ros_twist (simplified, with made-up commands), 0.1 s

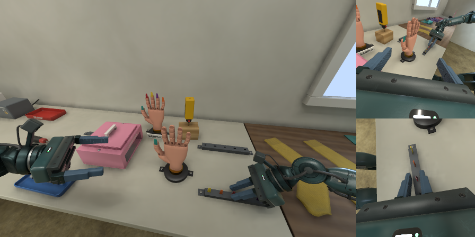R 359 -191 38, 12 69 -71, 98 -18 -1, 20. L 381 209 199, 31 -93 -22, -95 -31 0, 110. Base. Camera 119 -1 477, 85 -1 -53, -1 -100 0

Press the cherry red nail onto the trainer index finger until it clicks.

right_twist: {linear: {x: 0.005, y: 0.000, z: -0.002}, angular: {x: 0.00, y: 0.00, z: 0.00}}
right_gripper: {position: 0.001}
left_twist: {linear: {x: 0.000, y: 0.000, z: 0.000}, angular: {x: 0.00, y: 0.00, z: 0.00}}
left_gripper: {position: 0.110}
cmd_vel: {linear: {x: 0.000, y: 0.000}, angular: {z: 0.00}}
